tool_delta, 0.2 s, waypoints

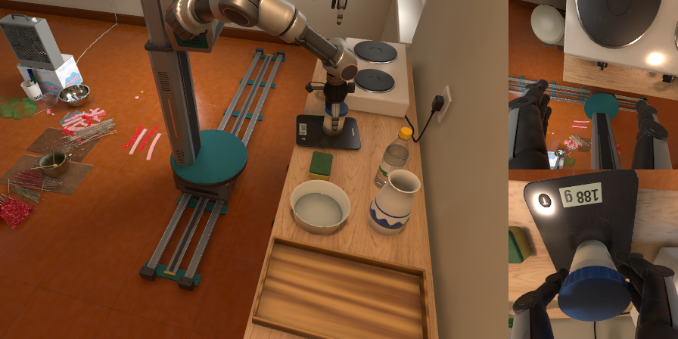R 276 730 924, 14 99 1, 14 -3 99, 75, tips 0 -47 145, 23 41 146, 0 46 147, -23 41 146. L 353 594 1439, 0 100 0, -15 0 -99, 126, tips 0 76 145, 23 -74 147, 0 -74 147, -23 -74 147. Base. Camera 809, 0 73 68, 100 0 0

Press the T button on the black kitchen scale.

R500500499500500500501t500500500i500504500m500500500r500504500 L500500500 B500500500
